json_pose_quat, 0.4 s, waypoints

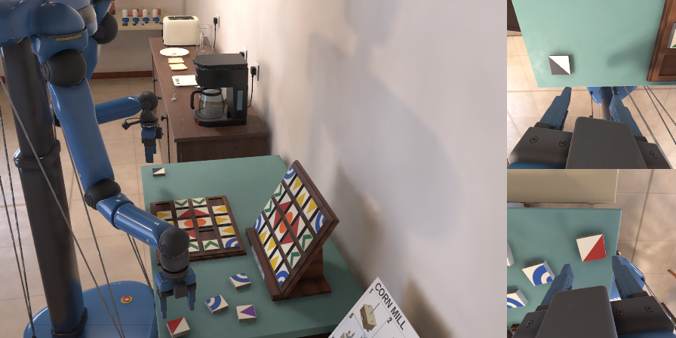R 390 -526 61, 0 1 -100, -92 -39 0, 66. L 220 222 132, -1 0 -100, 0 -100 0, 66. Base. Camera 521 -1541 1059, 5 87 -49, 100 -3 4
{"right": {"position": [0.390, -0.526, 0.061], "rotation": [0.004, -0.834, 0.551, 0.005], "gripper": 0.066}, "left": {"position": [0.220, 0.222, 0.132], "rotation": [0.001, 1.000, -0.002, -0.003], "gripper": 0.066}, "base": [0.000, 0.000, 0.000]}

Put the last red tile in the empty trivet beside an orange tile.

{"right": {"position": [0.393, -0.542, 0.057], "rotation": [0.002, -0.835, 0.551, 0.003]}, "left": {"position": [0.220, 0.223, 0.132]}, "base": [0.000, 0.000, -0.001]}
